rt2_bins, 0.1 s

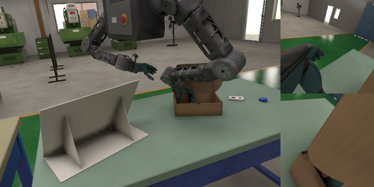R 255 -74 28, 3 -4 -100, 99 -13 4, 38, tips 15 19 124, 21 72 125, 4 74 125, -12 69 122. L 164 95 186, 61 -48 -63, -68 -73 -9, 96, tips 15 25 115, 21 -119 116, 4 -119 117, -13 -120 114. Base. Camera -525 -903 521, 47 81 -35, 85 -52 -7

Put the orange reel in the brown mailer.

0 128 128 127 128 128 128 192 128 128 128 128 128 128 128 128 128 128 128 128 128 128 128 128 128 128 0 128 128 128 128 128 128 128 128 128 128 128 128 128 128 128
